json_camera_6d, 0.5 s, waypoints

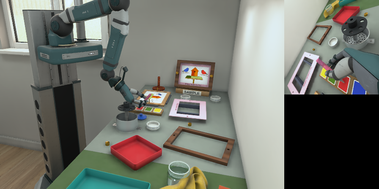R 14 28 1186, 88 24 42, 5 83 -56, 10, tips 15 34 125, 24 58 125, 6 59 125. Base. Camera 507, 0 -94 -34
{"arm": {"position": [0.014, 0.028, 1.186], "rotation": [0.479, -0.509, -0.715, 0.046, 0.828, -0.559], "gripper": 0.010, "thumb": [0.015, 0.034, 0.125], "index": [0.024, 0.058, 0.125], "middle": [0.006, 0.059, 0.125]}, "base": [0.000, 0.000, 0.000]}

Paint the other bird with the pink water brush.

{"arm": {"position": [0.021, 0.035, 1.178], "rotation": [0.469, -0.505, -0.725, 0.030, 0.829, -0.558], "gripper": 0.000, "thumb": [0.016, 0.040, 0.123], "index": [0.023, 0.056, 0.125], "middle": [0.006, 0.057, 0.124]}, "base": [0.000, 0.000, 0.000]}
